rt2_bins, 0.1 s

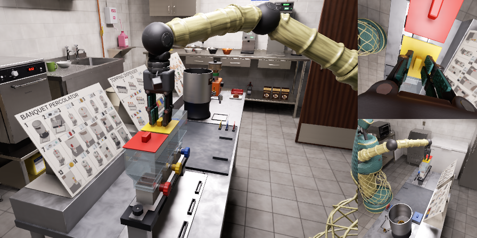R 842 160 334, 0 0 -100, 100 -9 0, 30. Base. Camera 642 829 614, 19 -91 -38, -98 -21 0

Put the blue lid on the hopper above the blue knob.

0 129 125 137 128 128 128 186 128 128 128
